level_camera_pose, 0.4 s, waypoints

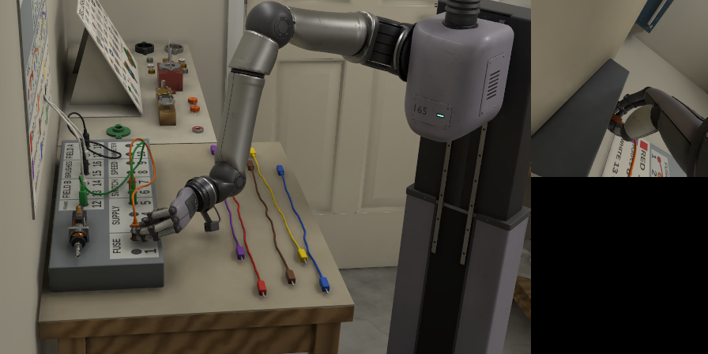R -186 754 1366, -95 27 -17, 14 -12 -98, 12, tips 9 28 103, 20 52 105, 6 53 106, -8 36 47. Base. Camera 1700, 2 42 91, 100 -5 0
R454689591405527483514488402012t500500500i500500500m500500500r500500500 B500500500

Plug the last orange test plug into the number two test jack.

R460679594405526481516488402025t502493501i500507500m500506499r500499504
